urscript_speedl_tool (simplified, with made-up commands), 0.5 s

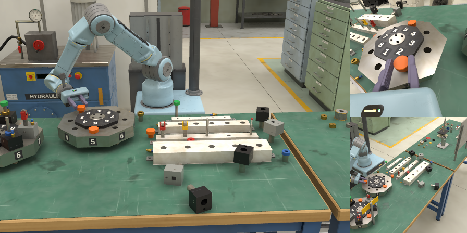R -379 559 1380, 57 26 -78, -80 -1 -59, 32. Base. Camera 655, 0 40 92, 100 0 0

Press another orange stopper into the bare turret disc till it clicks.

speedl(in_tool([-0.025, 0.000, 0.007, 0.00, 0.00, 0.00]), a=5)
rq_move(180)
set_base([0.000, 0.000, 0.000])
